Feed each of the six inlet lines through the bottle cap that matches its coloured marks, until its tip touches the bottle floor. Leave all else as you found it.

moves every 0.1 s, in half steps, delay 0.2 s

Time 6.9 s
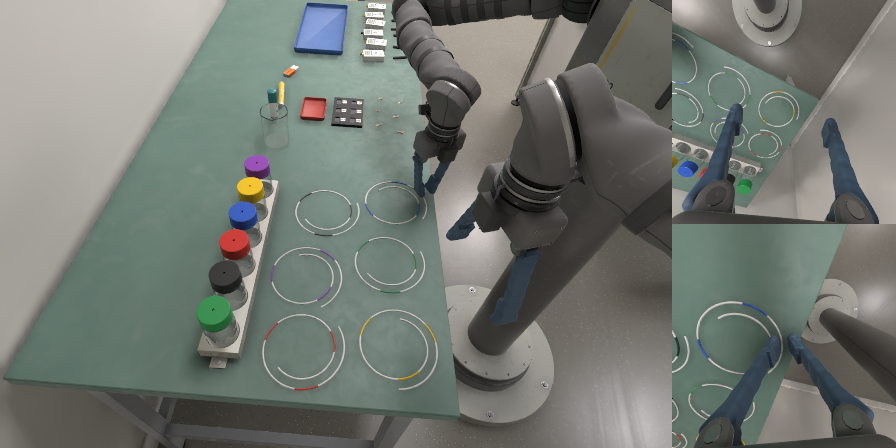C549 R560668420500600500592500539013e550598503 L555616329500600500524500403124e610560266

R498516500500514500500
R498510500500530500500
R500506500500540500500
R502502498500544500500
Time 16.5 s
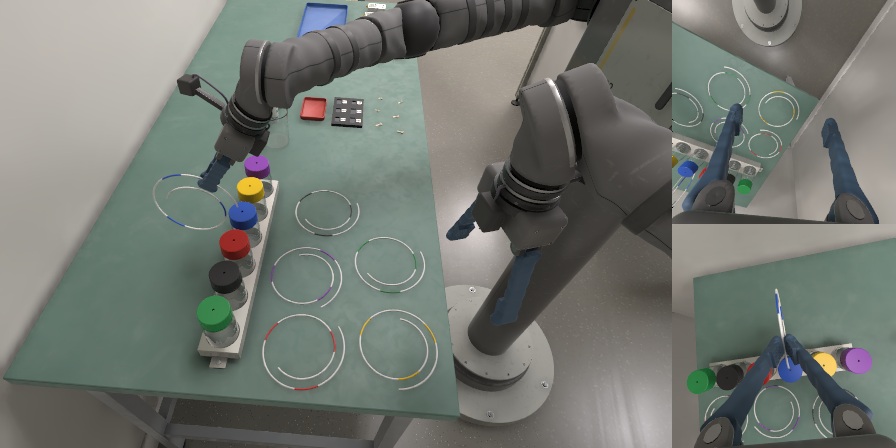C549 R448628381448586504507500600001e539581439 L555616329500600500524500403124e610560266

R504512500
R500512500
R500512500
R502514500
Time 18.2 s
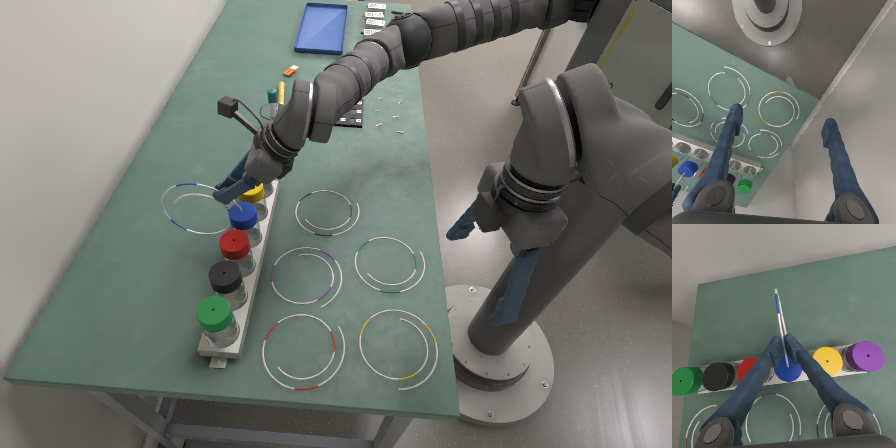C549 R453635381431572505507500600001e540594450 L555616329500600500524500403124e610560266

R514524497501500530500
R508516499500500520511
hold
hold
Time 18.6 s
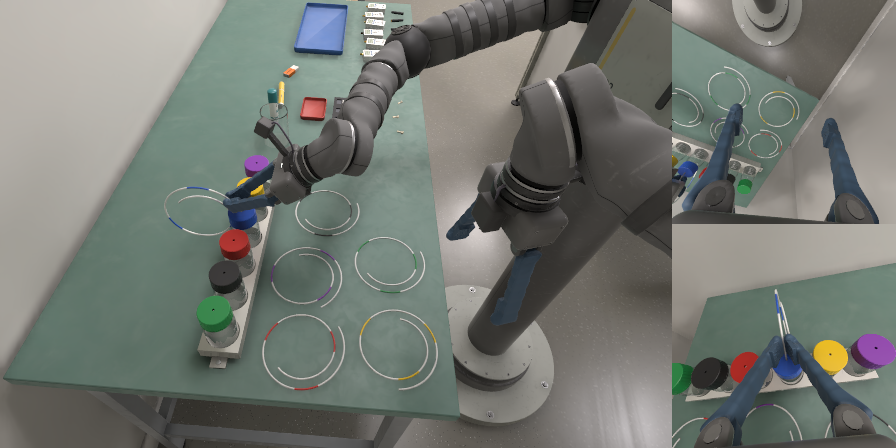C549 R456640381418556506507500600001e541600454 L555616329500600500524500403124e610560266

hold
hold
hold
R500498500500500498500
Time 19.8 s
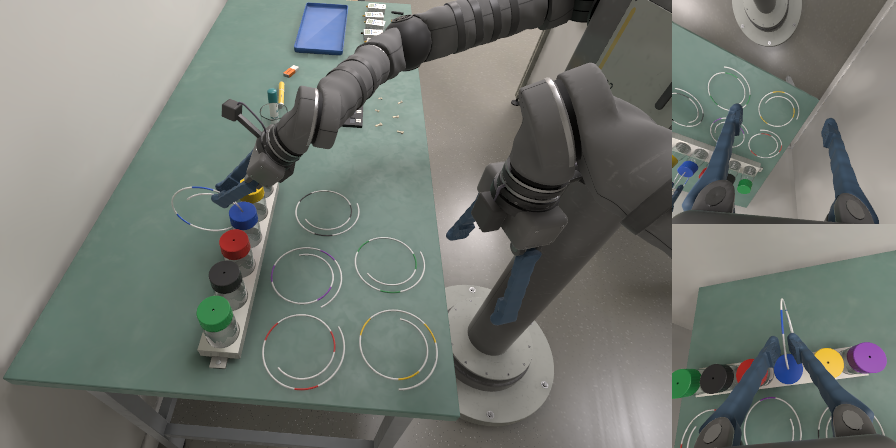C549 R450634381437577505507499600013e539590446 L555616329500600500524500403124e610560266

R474492499497500470500
R486496501498500482500
R494498501
hold
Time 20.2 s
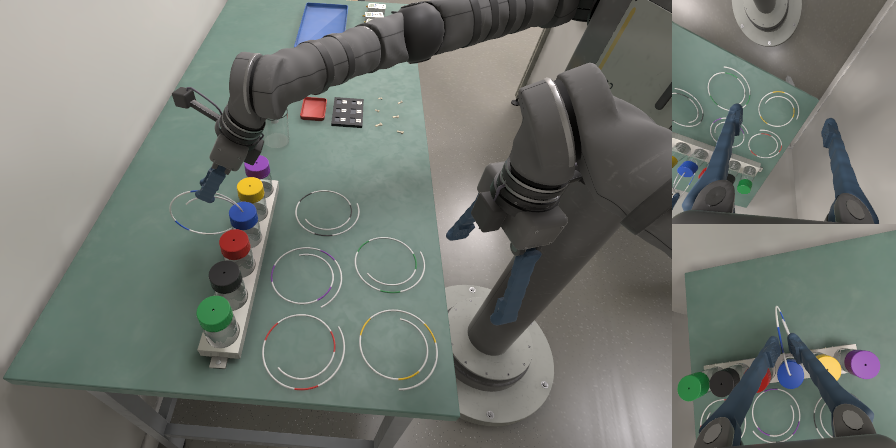C549 R446632381454589503507500600013e541579431 L555616329500600500524500403124e610560266

hold
R500500500500500500487
hold
hold
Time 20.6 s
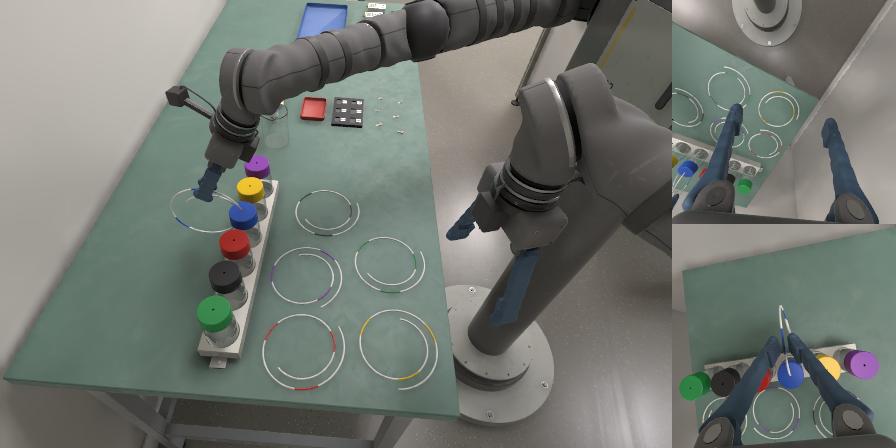C549 R445632381454589503507500600013e541578430 L555616329500600500524500403124e610560266

hold
R500502500502500502500
R506504501503500514500
R514506499503500526500
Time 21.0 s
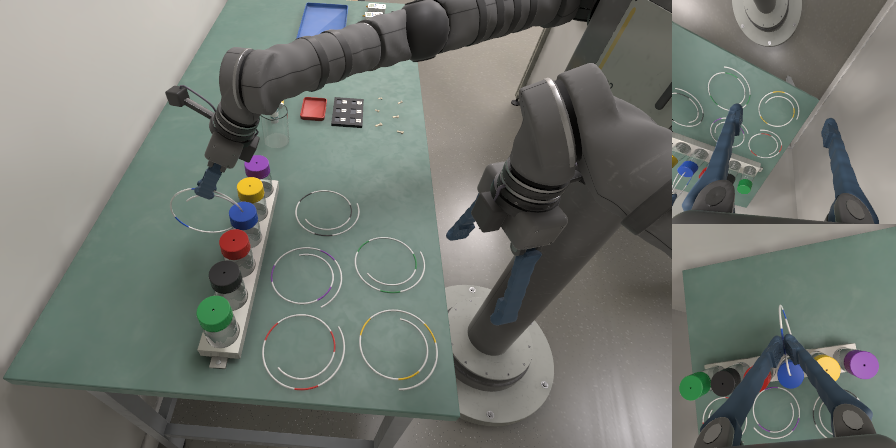C549 R445632381454589503507500600001e541578430 L555616329500600500524500403124e610560266

R522510500502500536500
R526514499502500540500
R528516497502500540500
R526518497502498540500e504548559
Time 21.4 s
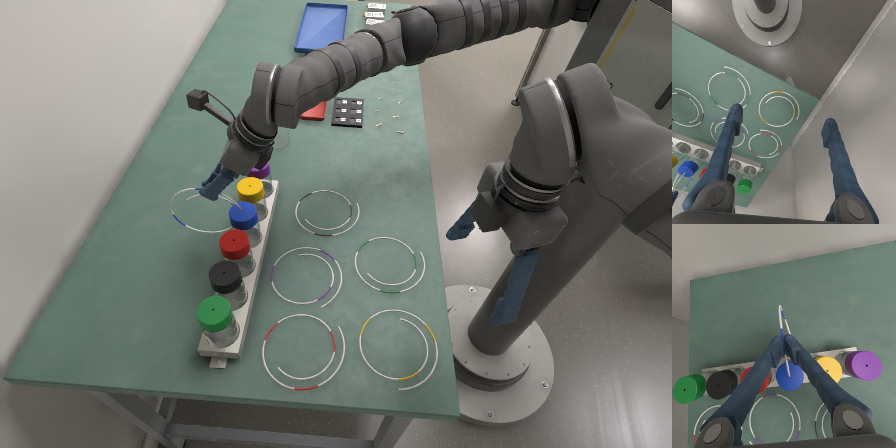C549 R448633381439579505507499600001e539588444 L555616329500600500524500403124e610560266

R526518499502498542500e507544547
R524520498504500543500
R524522496504500543500
R522522496504500543500
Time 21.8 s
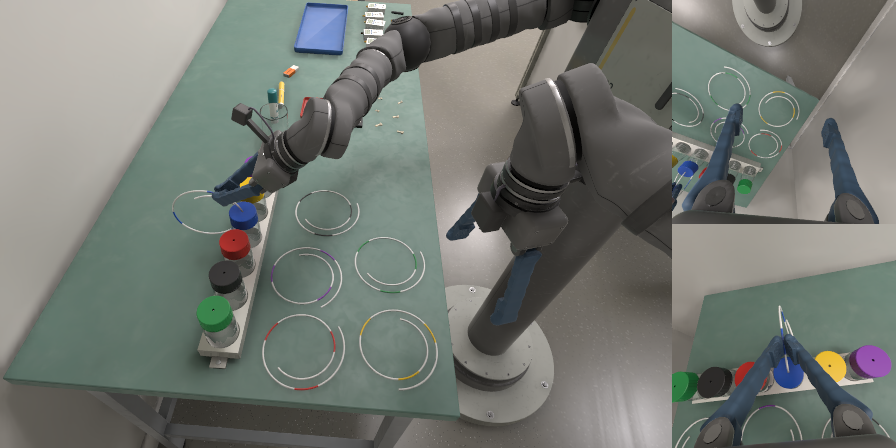C549 R453636381421561506507500600001e540596453 L555616329500600500524500403124e610560266

R518518498503500534500
R512514499502500522500
hold
R502506500
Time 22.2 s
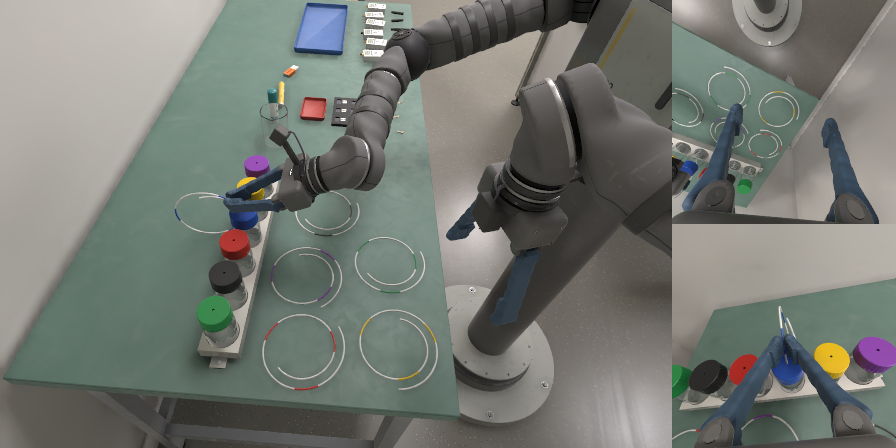C549 R456639381410544506507500600001e542603455 L555616329500600500524500403124e610560266

R500504500500500500500
hold
hold
R500502500500500500519
hold
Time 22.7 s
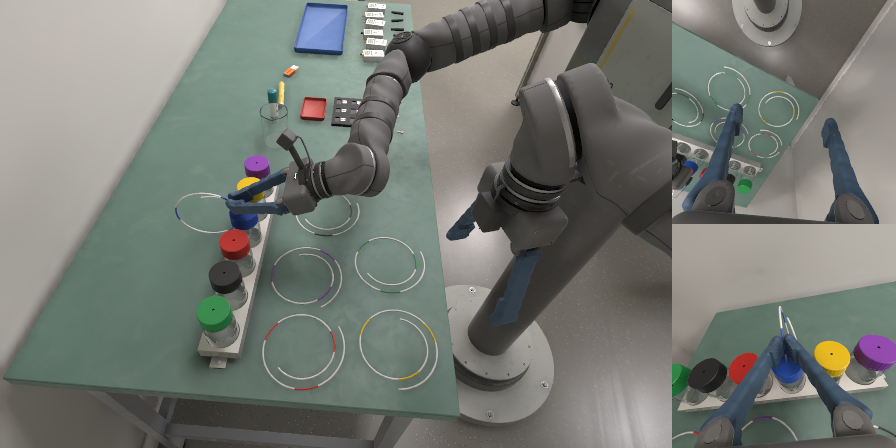C549 R456639381409542506507500600001e543603455 L555616329500600500524500403124e610560266

hold
hold
hold
hold
R500498500500500498500
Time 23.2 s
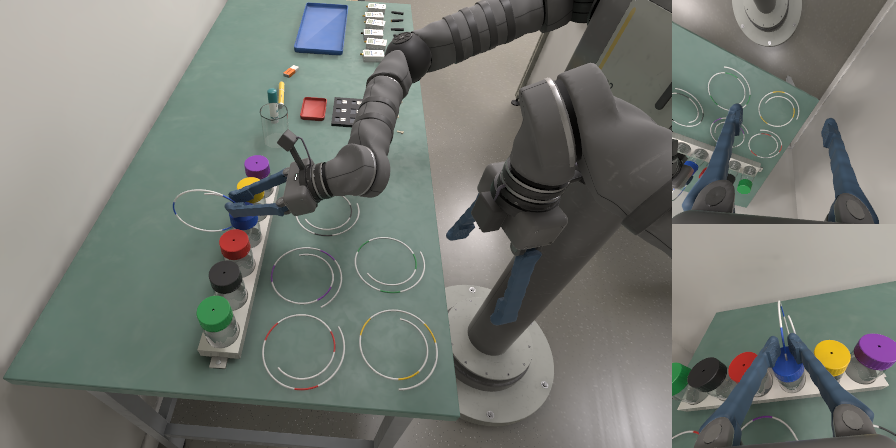C549 R456640380409542506507500600020e543603455 L555616329500600500524500403124e610560266

R508490501501500492500
R518480500500500484500
R530470499498500476500
R534466497499500472500
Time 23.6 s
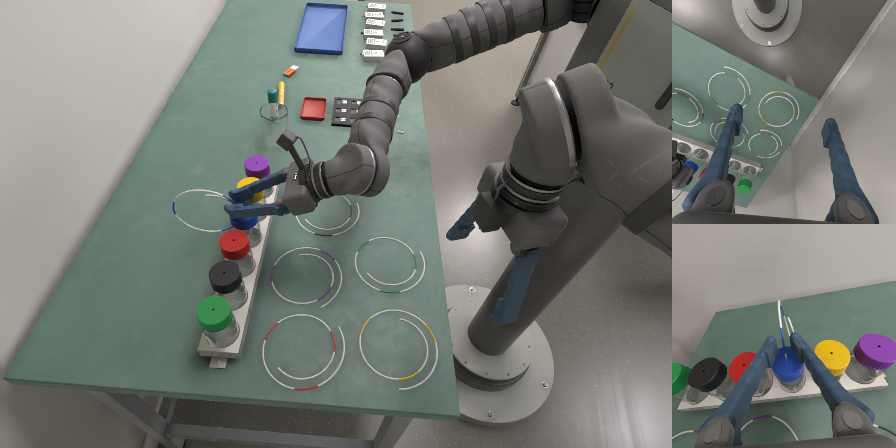C549 R457639381410544506507500600020e542603455 L555616329500600500524500403124e610560266

R528472497498500478500
R516484498499500486500
hold
hold
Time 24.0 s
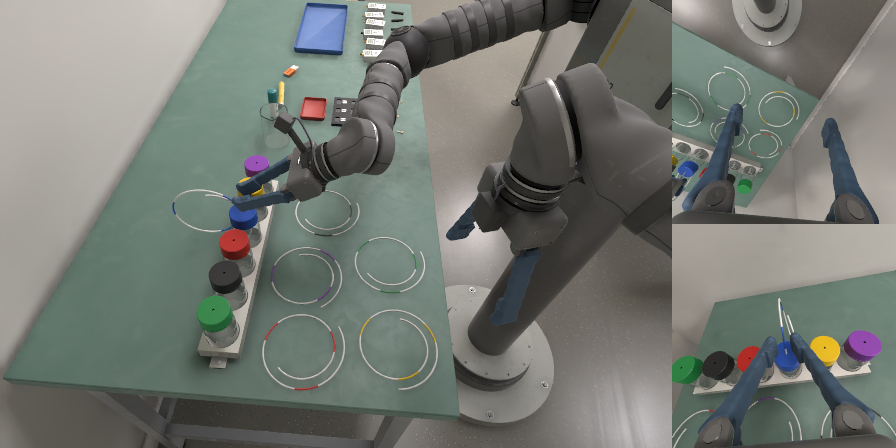C549 R462633380418557505507500600020e541601456 L555616329500600500524500403124e610560266

hold
R514468501499510490500 L499508508500516500460
R529440507498520480500 L499516514500530500460
R534426520495528471500e494470459 L498524520500542500460
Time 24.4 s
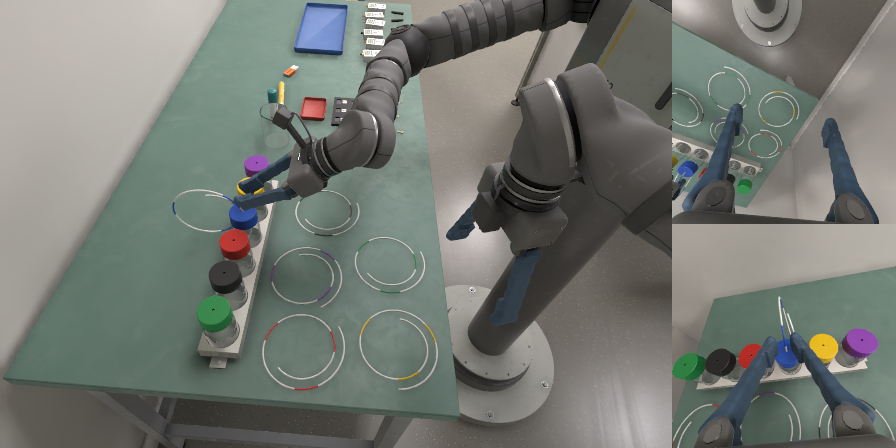C549 R463633380419558507508500600020e541600455 L555617329500600500523500403124e610560266

R528438537495534469500e494472463 L498524522500546500460
R519454554495540471500e495476469 L496524524500548500460
R512468563494542475500 L496524524500548500460
R509474567492544477500 L498526522500548500460
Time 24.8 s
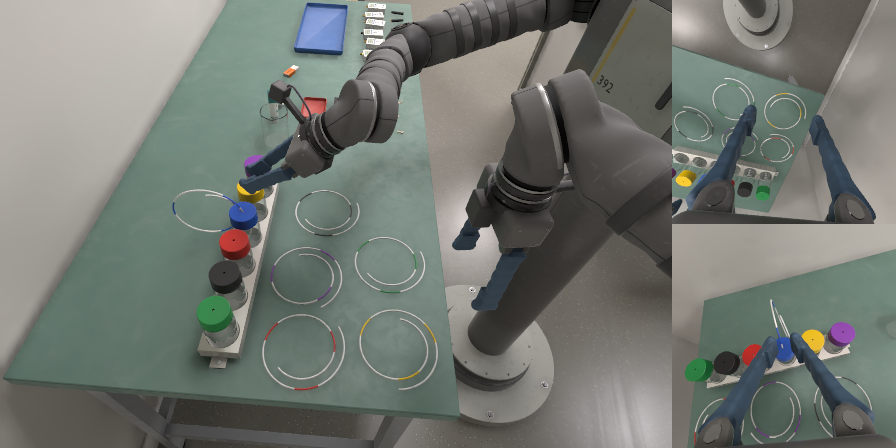C549 R467622384430570516523500597020e540596450 L555620332500600500500500400084e607564267

R507478571490544477500 L498524522500546500460
R507478569490544479500e494476495 L498526522500546500469
R507480569490542479500e487456513 L496526522500546500500
R505480569488542481500e479434530 L496526522500546500500
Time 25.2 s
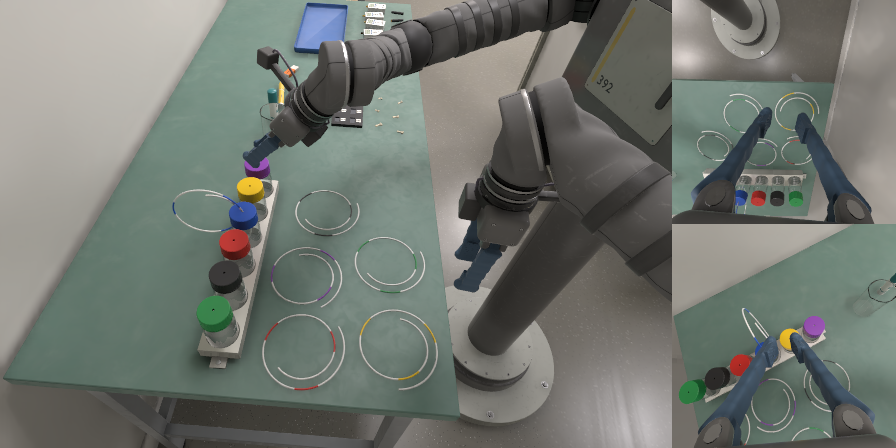C549 R469618397448581529549501587020e540593448 L554625336500600500469500405012e603569269

R505478569486544480500e477416544 L498526522500546500500
R507478571484544482500e479410552 L498526522500546502500
R507476569484544482500e484408557 L498526522500548502500
R509478569482542482500e490412559 L498526524500548500500
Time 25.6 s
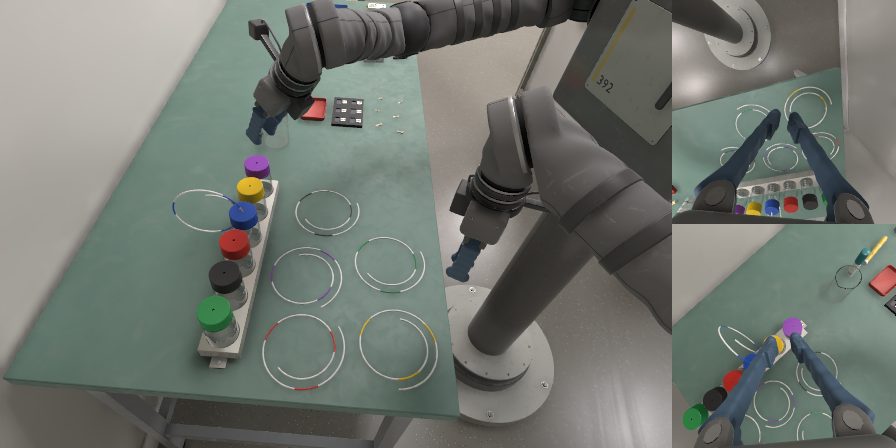C549 R470615407463587533567500575020e536581454 L554629339500600500448500415012e601574272

R507476567480542484500e494418558 L498526524500548500500
R507478569479542486500e498430558 L498528522500546500500
R505476567477542488500e502446557 L496528522500546500500
R505478567477544488500 L496530522500546500500
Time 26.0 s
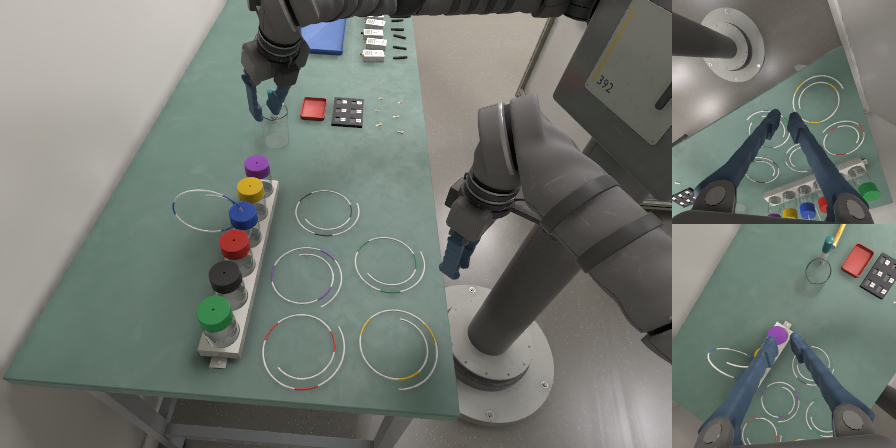C549 R471610420481594530585500553020e535567464 L553634344500600500424500435012e598580274

R505478567477544490500 L496530522500546500500
R505478567477542492500 L498528522500546500500e492544519
R505476565477542494500 L498530522500546500500e492544519
R505478565477542494500 L498530524500546500500e494544521
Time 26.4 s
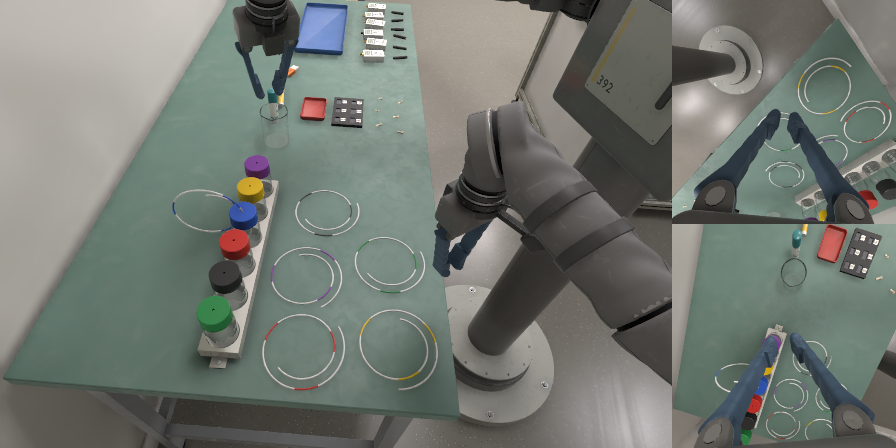C549 R472607430492597522595500533020e536562474 L553638347500600500411500455012e596586278

R503476565476542496500 L496530524500548502500
R503478565476542498500 L498530522500548502500
R504478561478540500500 L498532522500546500500
R504484543484528498500 L498532522500546500500
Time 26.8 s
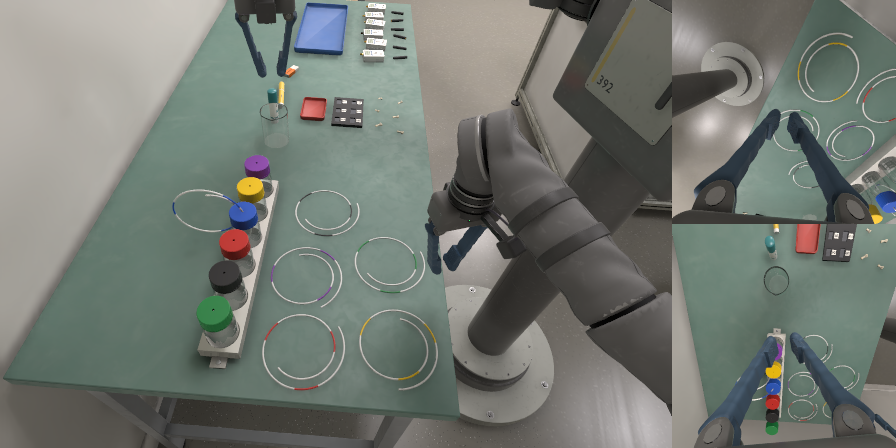C549 R473603441499600509600500509020e538559485 L552643351500600500402500482012e595593281

L496532522500546500500
R499498506 L498532522500546500500
L496532522500546500500e501544526
R500500502500500500500 L498532522500548500500
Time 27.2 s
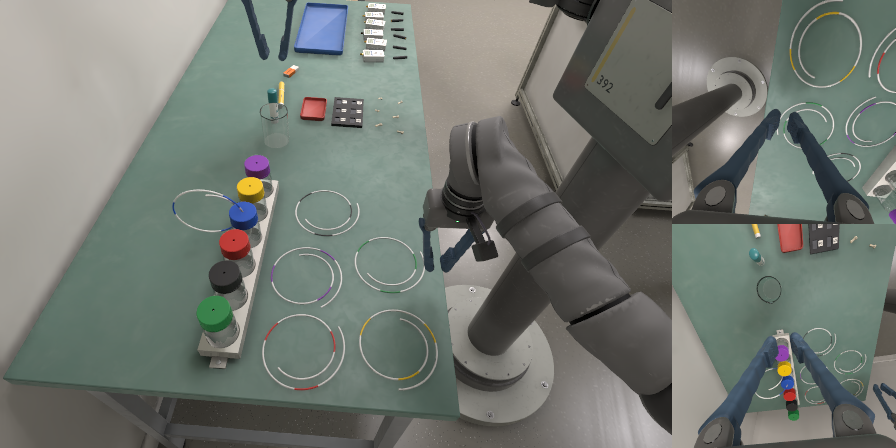C549 R473601448500600500600500493020e540559491 L552649355500600500400500509012e594599285

R500500500 L498534522500548500500
L498546520500546502500
L498558518500544502500
L499568512500536500500e527568527
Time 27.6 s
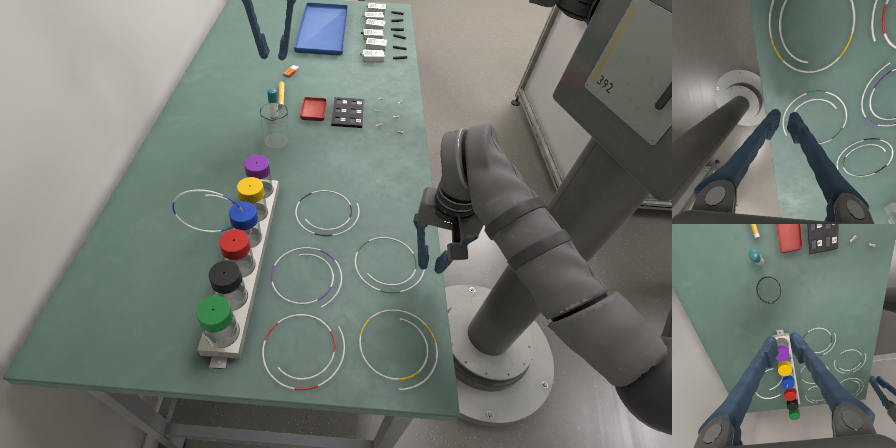C549 R473601448500600500600500493020e540559492 L551654358501600500407501536012e594607290

L499568506500528500500
L500550502
hold
L500508500500502502500
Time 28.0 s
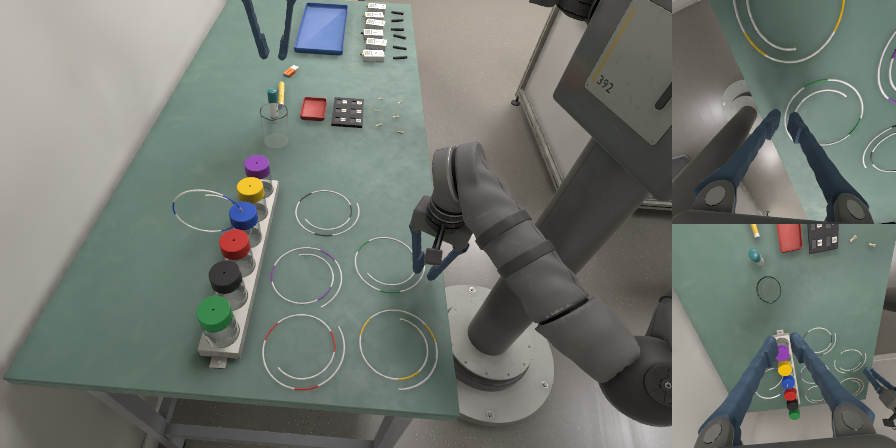C549 R473601448500600500600500493020e540559491 L551665360501600500416501555012e598617294

hold
hold
hold
L500502500
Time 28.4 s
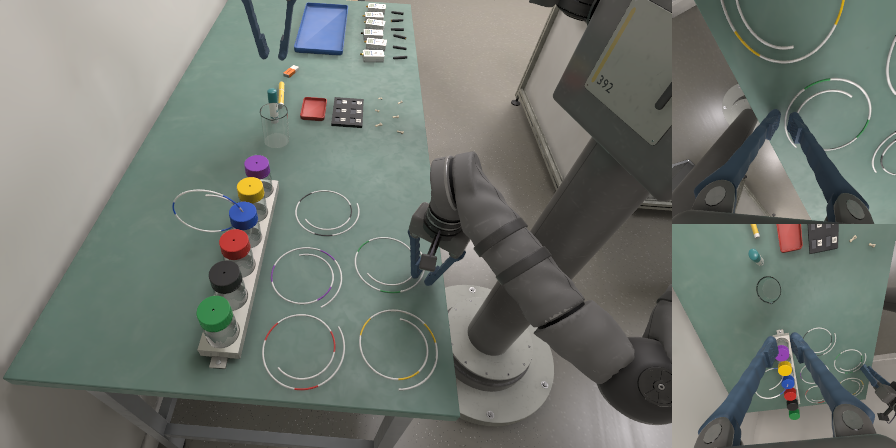C549 R473601448500600500600500493020e540559491 L551667360500600500417500556012e599618294

L500504500
L500508500
L500510500
L500512500
L500512500
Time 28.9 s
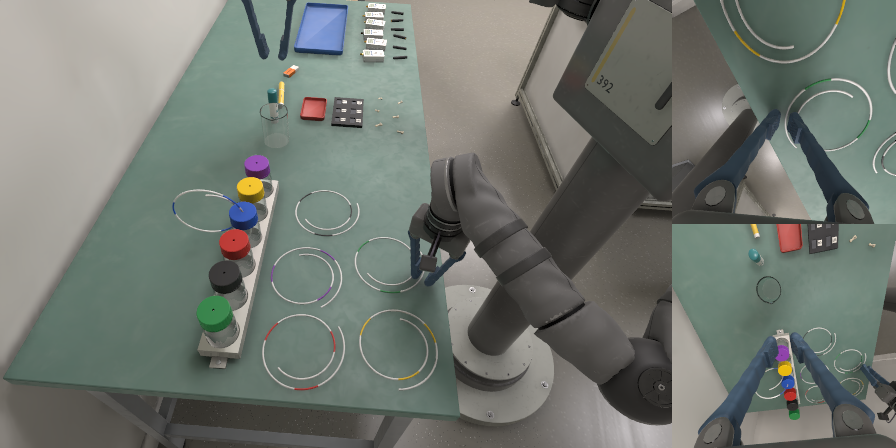C549 R473601448500600500600500493020e540559491 L551668360500600500417500556012e599619294

L500510500
L500510500
L500508500
L500508500
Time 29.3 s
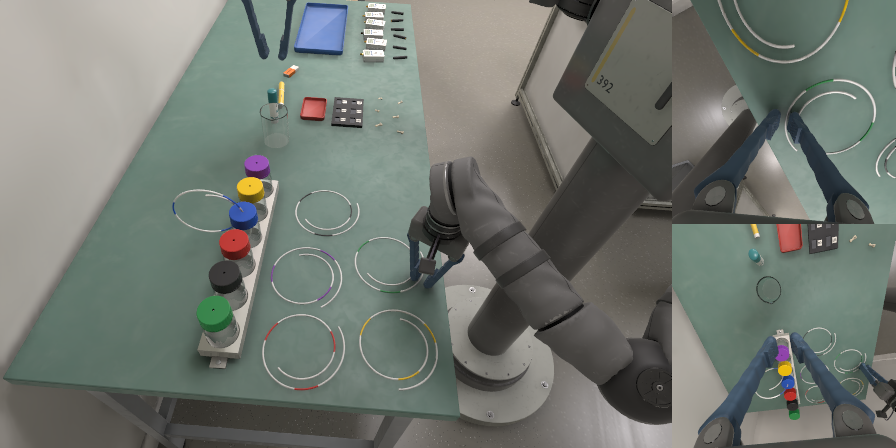C549 R473601448500600500600500493020e540559491 L551670360500600500417500556012e600620295

L500508500
L500500500
hold
hold
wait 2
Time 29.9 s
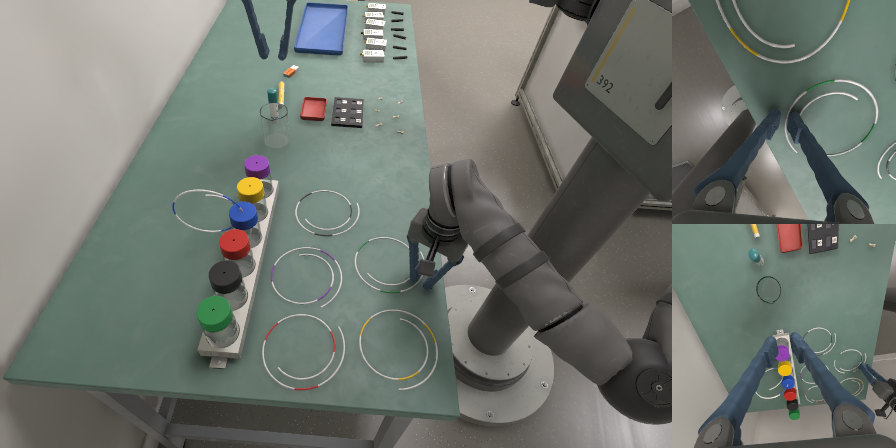C549 R473601448500600500600500493020e540559491 L551671360500600500417500556012e600620295

hold
L500502500502484500487
L500502500502470500500
L500504500500458500500
L502504502500454500500
L507504511500454500500
L508502517500452500500
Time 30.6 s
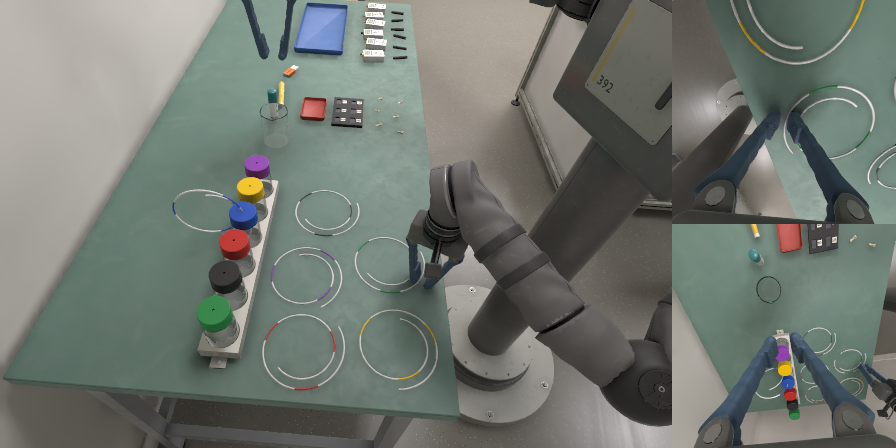C549 R473601448500600500600500493020e540559491 L551671360500600500409500542008e600619294

L512500525500452500500e491500511
L513500529500454500500
L511500531500454500500
L509500531500454500500
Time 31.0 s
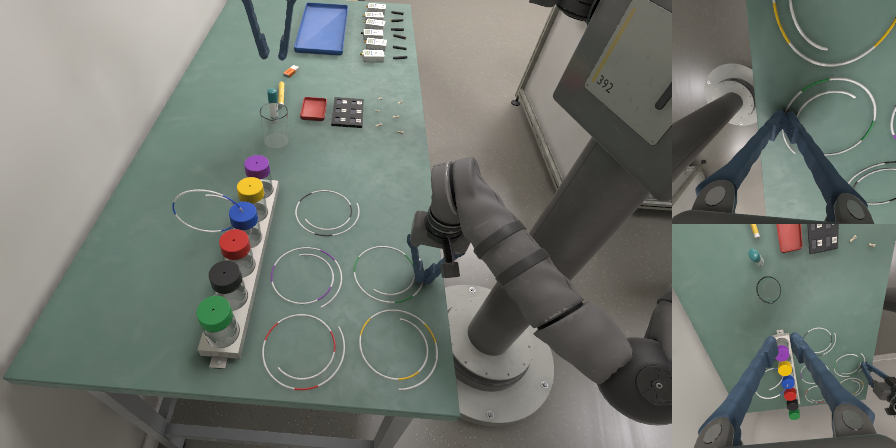C549 R473601448500600500600500493020e540559491 L552671363500600500401500515000e599619295

L505502531500454498500
L505500529502458498513
L502500522502484500500
L505500513500512500500
